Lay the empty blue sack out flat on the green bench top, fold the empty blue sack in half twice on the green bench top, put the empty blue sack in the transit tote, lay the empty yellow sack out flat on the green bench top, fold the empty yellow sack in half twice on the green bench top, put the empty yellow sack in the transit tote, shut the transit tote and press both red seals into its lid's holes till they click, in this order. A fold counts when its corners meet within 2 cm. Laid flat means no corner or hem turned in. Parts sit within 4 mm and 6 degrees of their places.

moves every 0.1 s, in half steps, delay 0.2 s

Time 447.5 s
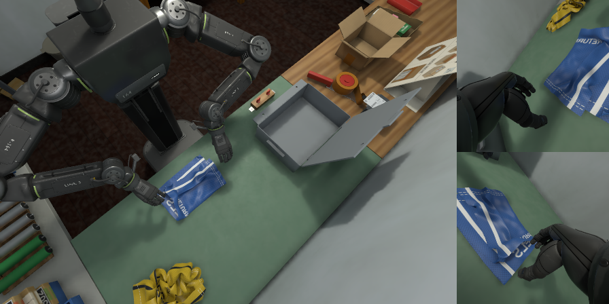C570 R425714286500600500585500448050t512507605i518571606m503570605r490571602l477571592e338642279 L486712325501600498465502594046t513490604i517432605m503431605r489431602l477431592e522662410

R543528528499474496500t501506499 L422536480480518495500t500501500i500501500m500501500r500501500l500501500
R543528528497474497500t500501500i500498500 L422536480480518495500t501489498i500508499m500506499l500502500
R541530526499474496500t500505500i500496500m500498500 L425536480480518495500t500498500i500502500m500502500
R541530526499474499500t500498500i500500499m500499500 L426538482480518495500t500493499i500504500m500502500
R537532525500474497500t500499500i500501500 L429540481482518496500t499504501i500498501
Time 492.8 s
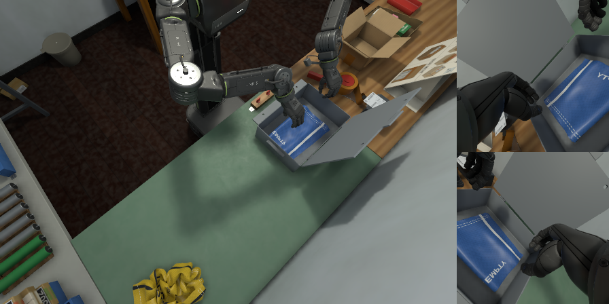C570 R557685353500600500578500438034t513516604i517562605m503563605r489563602l477565592e465628350 L593688382500600500447501585012t513473604i517449606m503448605r489448603l477447591e602632475

B501487500
B501481500
B501476499
B501470499
B501464499
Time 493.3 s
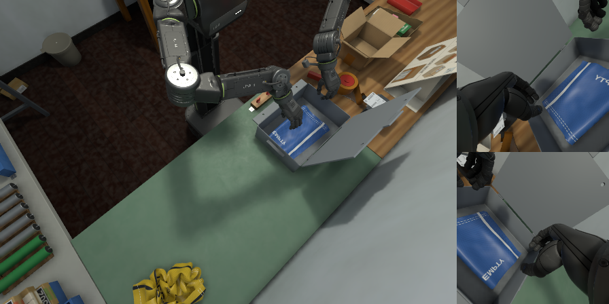C570 R554685350500600499578500438034t513516604i517562605m503563605r489563602l477565592e462628346 L591688379500600499447500585012t513473604i517449606m503448605r489448603l477447591e599632471

B501459500
L496498499 B502455499
B502450499
B502445499
B502441499
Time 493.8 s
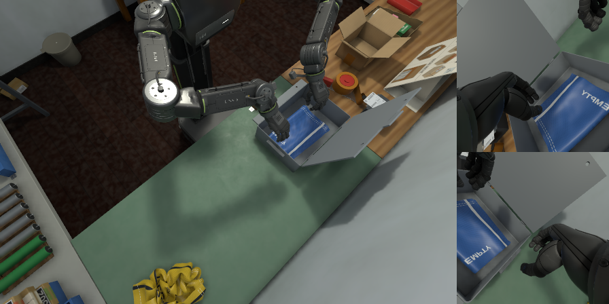C570 R542685338500600500578500438034t513516604i517562605m503563605r489563602l477565592e448628333 L578688368500600500447500585012t513473604i517449606m503448605r489448603l477447591e585632458

B503438499
B503434499
B502431499
B502429498
B503428498
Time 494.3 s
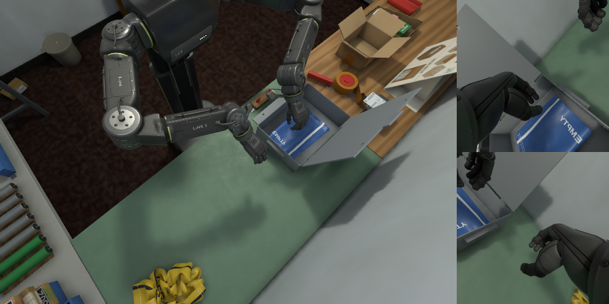C570 R518685315500600500578500438034t513516604i517562605m503563605r489563602l477565592e426628312 L554688344500600500448500585012t513473604i517449606m503448605r489448603l477447591e564632436

B503426499
B503425499
B503425499
B503425498
B503425498
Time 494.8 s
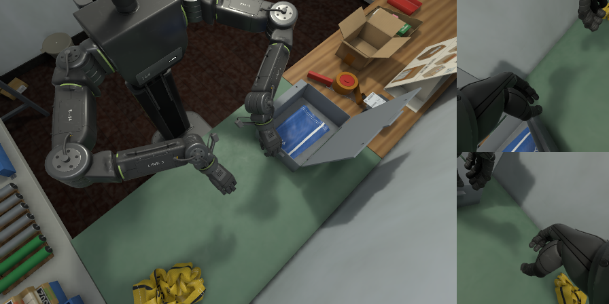C570 R490685288500600500578500437034t513516604i517562605m503563605r489563602l477565592e398628286 L527688317500600500448500586012t513473604i517449606m503448605r489448603l477447591e537632410

B503426499
B502428499
B502430499
B502432498
B503435499
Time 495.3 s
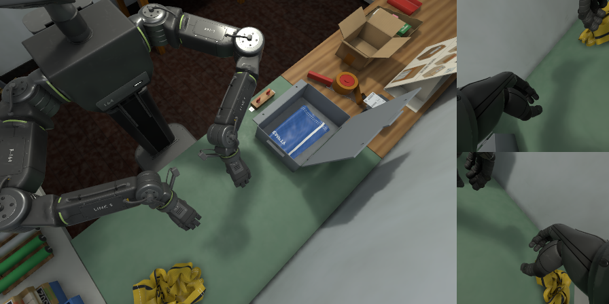C570 R462685261500600500577500437034t513516604i517562605m503563605r489563602l477565592e370628260 L499688290500600500449500586012t513473604i517449606m503448605r489448603l477447591e509632383

B503438499
B502442499
B502446499
B502450499
B502455499
